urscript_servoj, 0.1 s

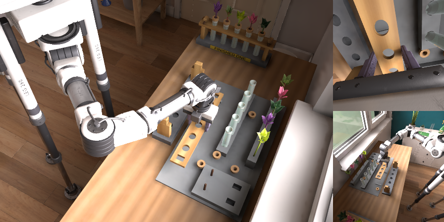R joints 18 93 -94 111 92 -82 -22, 605 292 866, -1 4 -100, 91 42 1, 55. Torso joints 624. Base. Camera 1083 -234 1880, -47 37 -80, 60 80 1
servoj([0.3145, 1.6232, -1.6465, 1.9452, 1.6031, -1.4366, -0.3783])
rq_move(127)
set_torso([0.624])
set_base([0.000, 0.000, 0.0000])

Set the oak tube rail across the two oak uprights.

servoj([0.2527, 1.6711, -1.5971, 1.9879, 1.6592, -1.4746, -0.2789])
rq_move(149)
